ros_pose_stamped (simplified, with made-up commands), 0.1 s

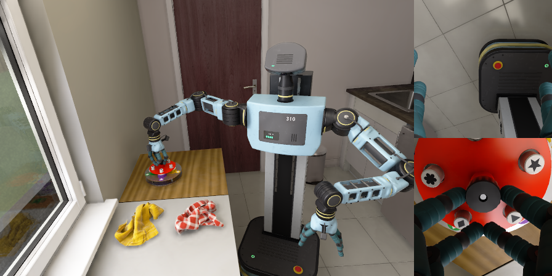R 193 -617 810, 0 0 -100, 28 96 0, 28, tips 18 -22 130, 19 22 131, -19 7 126, -19 -7 126. L 390 197 718, 0 0 -100, 0 -100 0, 112, tips 19 66 131, 19 -66 131, -19 -66 131, -19 66 131. Base. Camera 1167 157 1493, -82 -40 -42, -41 91 -8
right_pose: {position: {x: 0.1926, y: -0.6172, z: 0.8102}, orientation: {x: -0.139, y: -0.990, z: -0.001, w: 0.000}}
right_gripper: {position: 0.0278}
right_thumb: {thumb_x: 0.0176, thumb_y: -0.0215, thumb_z: 0.1305}
right_index: {index_x: 0.0186, index_y: 0.0224, index_z: 0.1314}
right_middle: {middle_x: -0.0186, middle_y: 0.0074, middle_z: 0.1263}
right_ring: {ring_x: -0.0186, ring_y: -0.0069, ring_z: 0.1264}
left_pose: {position: {x: 0.3898, y: 0.1974, z: 0.7184}, orientation: {x: 1.000, y: 0.000, z: -0.001, w: 0.000}}
left_gripper: {position: 0.1117}
left_thumb: {thumb_x: 0.0186, thumb_y: 0.0661, thumb_z: 0.1310}
left_index: {index_x: 0.0186, index_y: -0.0661, index_z: 0.1310}
left_middle: {middle_x: -0.0186, middle_y: -0.0661, middle_z: 0.1310}
left_ring: {ring_x: -0.0186, ring_y: 0.0661, ring_z: 0.1310}
base: {forward: 0.0000, left: 0.0000, turn_left: 0.000}

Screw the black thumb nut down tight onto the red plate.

right_pose: {position: {x: 0.1926, y: -0.6177, z: 0.8213}, orientation: {x: -0.140, y: -0.990, z: 0.000, w: -0.001}}
right_gripper: {position: 0.0469}
right_thumb: {thumb_x: 0.0181, thumb_y: -0.0336, thumb_z: 0.1304}
right_index: {index_x: 0.0186, index_y: 0.0334, index_z: 0.1304}
right_middle: {middle_x: -0.0186, middle_y: 0.0239, middle_z: 0.1288}
right_ring: {ring_x: -0.0186, ring_y: -0.0245, ring_z: 0.1289}
left_pose: {position: {x: 0.3900, y: 0.1970, z: 0.7184}, orientation: {x: 1.000, y: 0.000, z: -0.001, w: 0.001}}
base: {forward: -0.0001, left: 0.0000, turn_left: 0.000}
